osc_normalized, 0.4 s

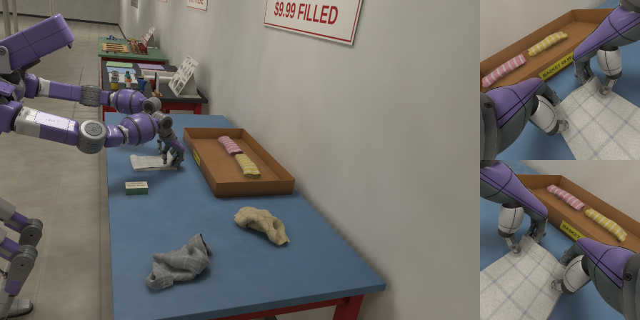R 696 -18 29, -22 13 -97, 95 27 -18, 19, tips 15 30 124, 21 65 125, 4 64 125, -12 64 122. L 693 83 31, -20 -15 -97, -96 20 17, 20, tips 15 -29 124, 21 -65 125, 4 -64 125, -13 -64 122. Base. Camera 410 -1549 694, 35 86 -37, 94 -33 12

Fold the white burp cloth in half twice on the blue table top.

[0.027, 0.000, 0.002, 0.000, -0.014, 0.000, 0.60, 0.000, 0.000, 0.000, 0.000, 0.000, 0.000, 0.000, 0.000, 0.000, 0.000, 0.000, 0.000, 0.026, 0.000, -0.001, 0.000, -0.014, 0.000, 0.60, 0.000, 0.000, 0.000, 0.000, 0.000, 0.000, 0.000, 0.000, 0.000, 0.000, 0.000, 0.000, 0.000, 0.000, 0.000]
